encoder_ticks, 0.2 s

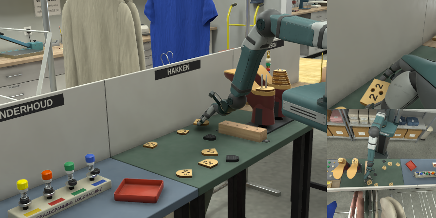R joints -9 74 83 -35 62, 751 148 842, 43 61 -67, 81 -58 0, 38, tips 15 10 125, 15 82 126, 7 44 67. Torso joints 738. Base. Camera -924 1005 1440, 89 -36 -28, -39 -92 -4
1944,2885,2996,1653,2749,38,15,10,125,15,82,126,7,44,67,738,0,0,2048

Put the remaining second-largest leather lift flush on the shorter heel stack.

1949,2787,3075,1672,2749,23,15,14,125,15,78,126,7,44,67,738,0,0,2048
